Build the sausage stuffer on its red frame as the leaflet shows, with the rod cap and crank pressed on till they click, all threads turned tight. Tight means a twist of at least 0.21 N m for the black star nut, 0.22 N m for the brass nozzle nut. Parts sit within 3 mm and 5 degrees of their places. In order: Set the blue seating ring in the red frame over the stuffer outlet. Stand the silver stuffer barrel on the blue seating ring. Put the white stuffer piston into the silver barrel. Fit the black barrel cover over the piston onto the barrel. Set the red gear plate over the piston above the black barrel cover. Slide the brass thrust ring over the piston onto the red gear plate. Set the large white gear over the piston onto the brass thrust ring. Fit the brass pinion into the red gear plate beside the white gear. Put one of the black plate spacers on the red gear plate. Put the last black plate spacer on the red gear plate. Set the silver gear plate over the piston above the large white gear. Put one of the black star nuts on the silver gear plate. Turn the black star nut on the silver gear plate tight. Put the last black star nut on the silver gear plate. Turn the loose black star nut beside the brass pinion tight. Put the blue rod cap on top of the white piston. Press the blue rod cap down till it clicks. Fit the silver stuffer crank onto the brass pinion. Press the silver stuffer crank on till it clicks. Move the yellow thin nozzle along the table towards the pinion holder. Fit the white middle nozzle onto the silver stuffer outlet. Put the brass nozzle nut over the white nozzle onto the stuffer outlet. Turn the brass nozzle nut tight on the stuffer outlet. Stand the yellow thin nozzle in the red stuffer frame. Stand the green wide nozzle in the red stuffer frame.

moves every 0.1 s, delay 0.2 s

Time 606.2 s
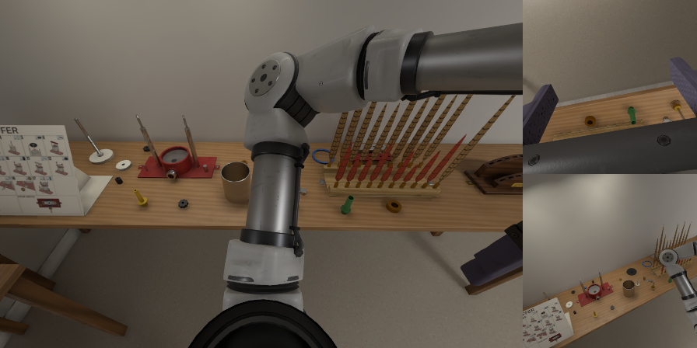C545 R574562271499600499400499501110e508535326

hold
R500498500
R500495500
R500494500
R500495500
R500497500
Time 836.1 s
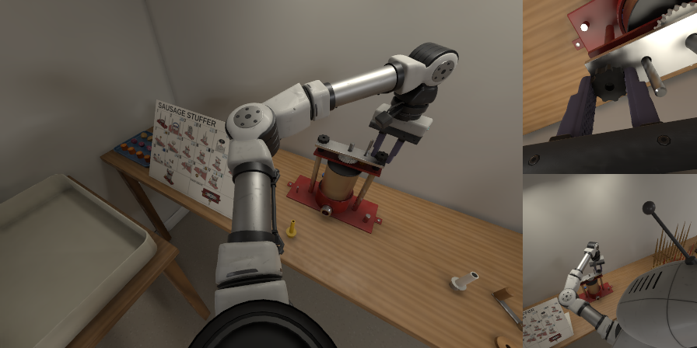C545 R582594359500600500442500581029e497558336

hold
hold
R499499500500500500510
hold
hold
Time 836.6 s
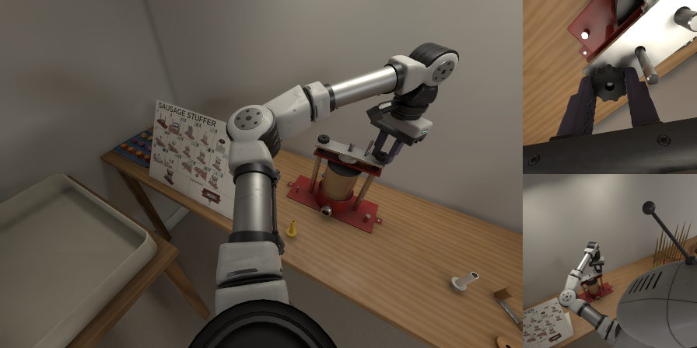C545 R582594359500600500451500587029e497558336

hold
R500493500
R500481500
R500478500500487500500
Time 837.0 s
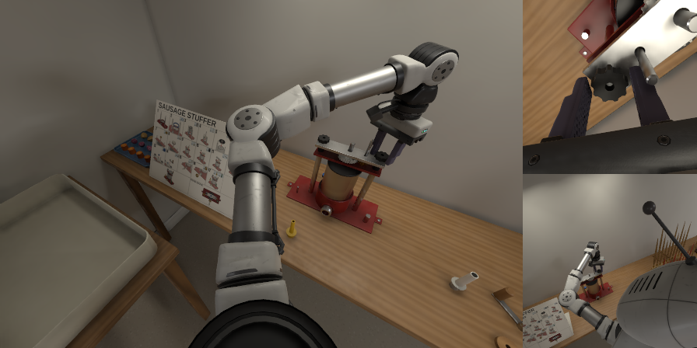C545 R582593359500600500451500587039e497558336

R501487499499466500500
R501497500499450500500
R500500500500444500500
R499500500500443500500
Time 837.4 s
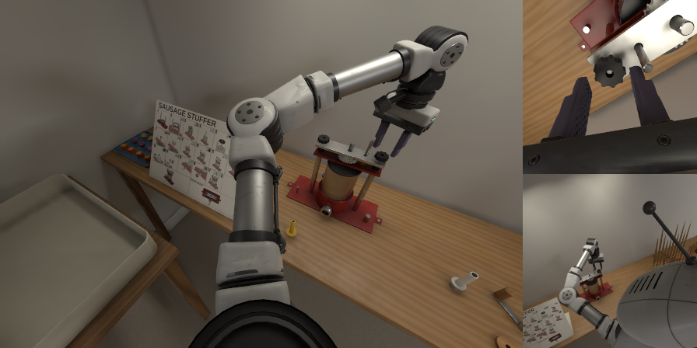C545 R582587359500600499427501568039e498553334

R500500500500443500500
R500501500500443501500
R500501500500443501500
R500499500500444500500
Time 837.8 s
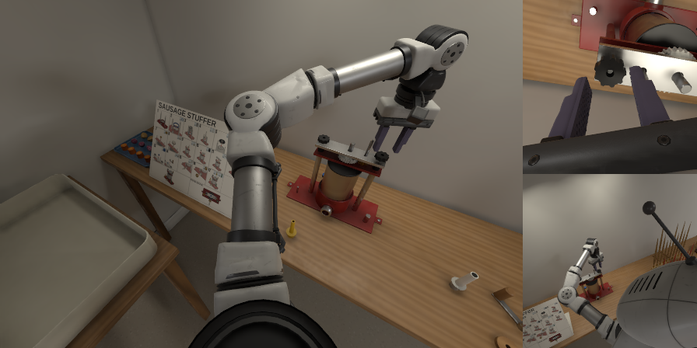C545 R582587359500600499400500493039e497550333

R500500500500444500500
R500500500500443500500e500486495
R500500500500443500500
R500499500500443500500
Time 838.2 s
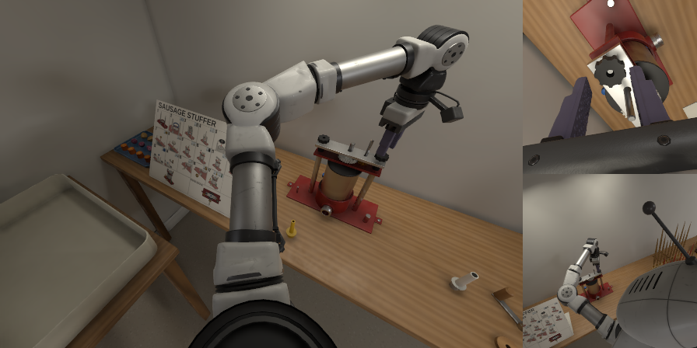C545 R582587359500600499437499423039e497545331

R500500499500443500500e500495498
R500500500500443500500e500500500
R500500500500444500500
R500500500500444500500e500501501
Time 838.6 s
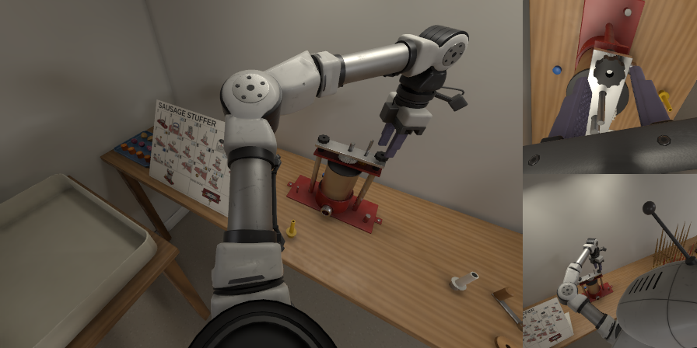C545 R582587359500600499514499401039e497542330

R500500500500443500500
R501501500500443500500e501504502
R500500500500443501500e501503501
R500500500499443501500
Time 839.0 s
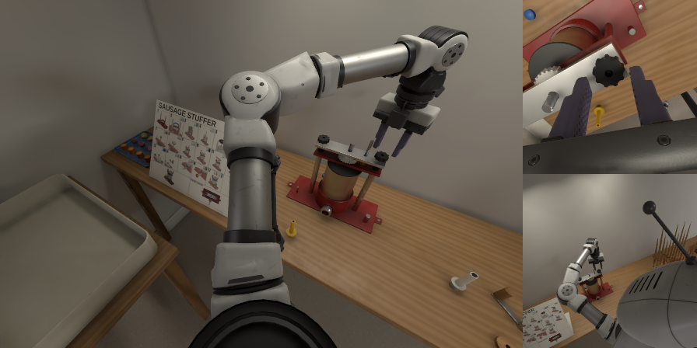C545 R582587359500600500582499442039e496542330

R500500500500443500500e500500500
R500500500500444500500
R500500500500444500500e500500500
R500499500500443501500e501502501
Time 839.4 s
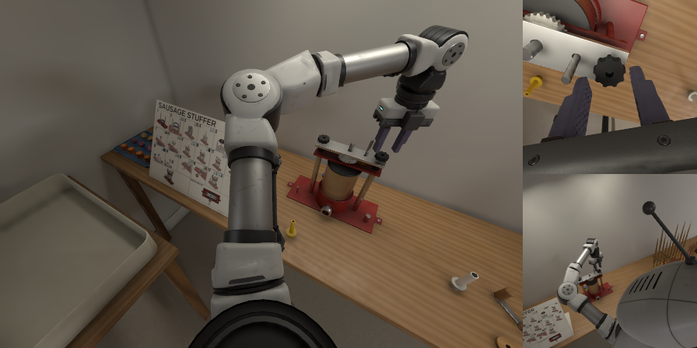C545 R582587359500600499600500510039e497542330

R500500499500443501500
R500500500500443501500
R500500500500443500500
R500507500500455500500
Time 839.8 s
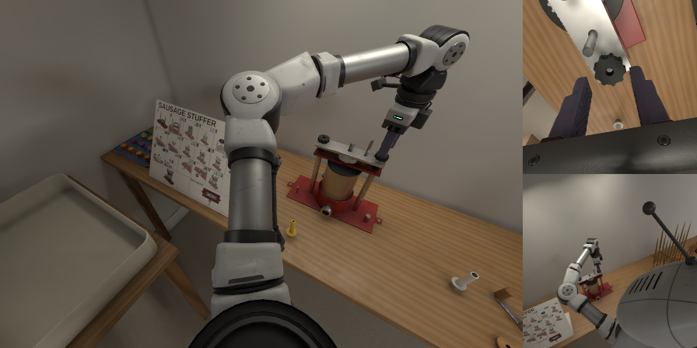C545 R582587359500600499561501579039e497541330

R500520500500477500500
R500523500
R500514500
hold
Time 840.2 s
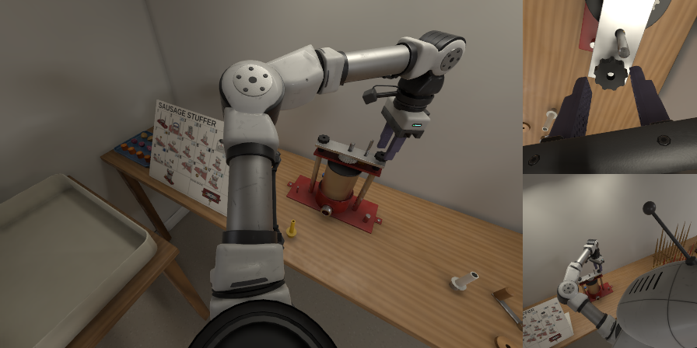C545 R582592359500600499504501600039e496539329

hold
R500500500500500500461
hold
hold
hold
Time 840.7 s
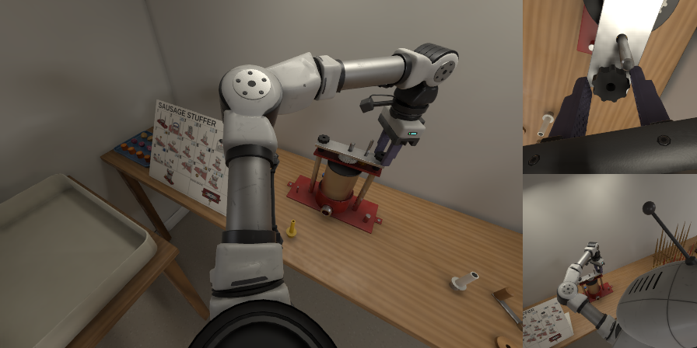C545 R582594359500600500504500600039e496539329

hold
hold
R500500499499513500500
R500500499500534500500
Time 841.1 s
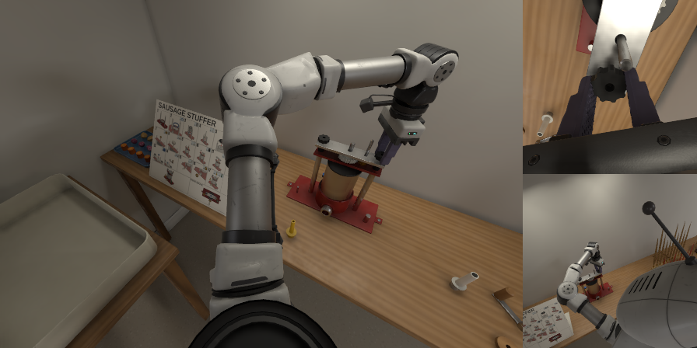C545 R582594359500600500504500600029e496539329

R500500499500550500500
R500500500500556500500
R500499500500557499500e499517507
R500499500500557499500
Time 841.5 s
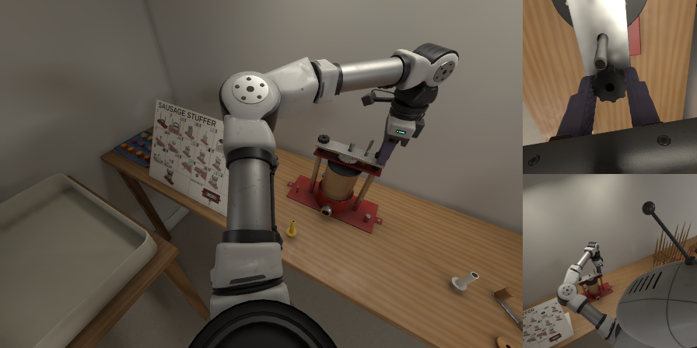C545 R582594359500600500561500579029e496543331

R500499500500557499500
R500499500500557499500
R500499500500557499500
R501499501500557499500
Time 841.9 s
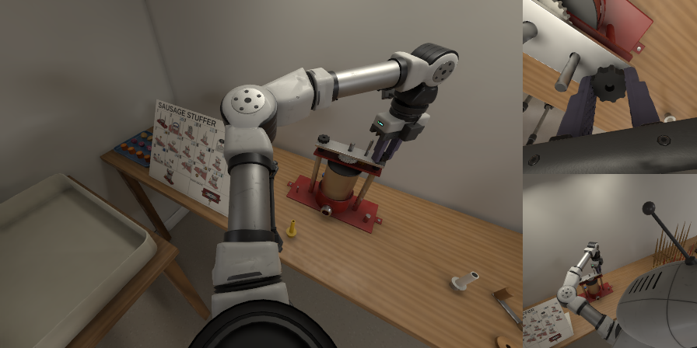C545 R582594359500600499600500509029e496549333

R501499501500556499500
R501499501500556499500
R501499501500557499500
R501499501499557499500
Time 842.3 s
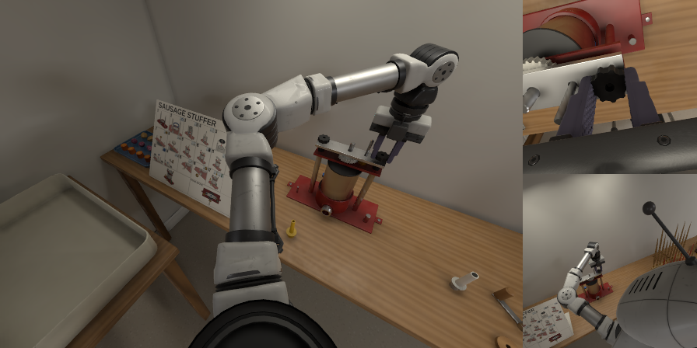C545 R582594359499600500581500442029e496552334

R501499500499557499500e500500500
R501499500499557499500
R501499500499557499500
R501499500499557499500
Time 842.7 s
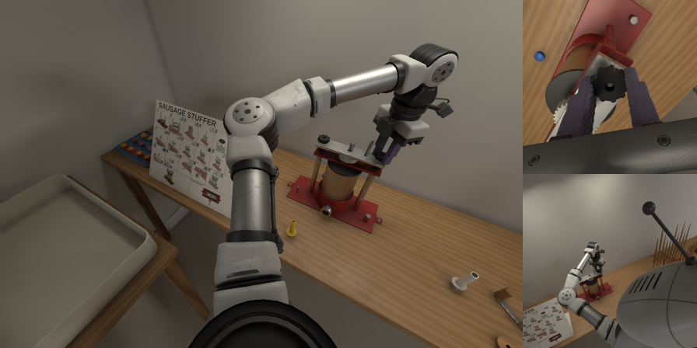C545 R582594359499600500513500401029e496554335

R501499500499557499500e500495499
R501499500500557499500
R501499500500557499500
R501499499500557499500
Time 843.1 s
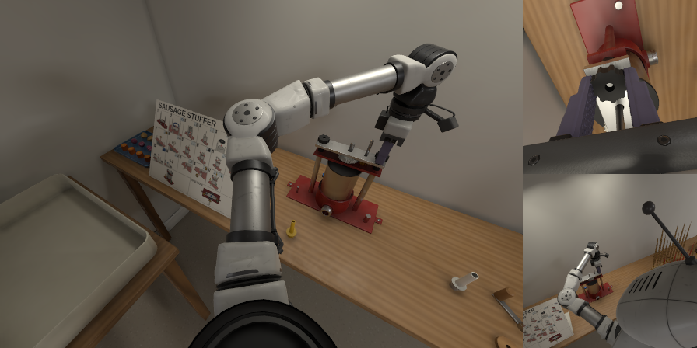C545 R582594359500600499429500430029e496555335

R501499499500557499500e499494498
R501498499500557499500
R501498499500557499500
R500498499500557499500
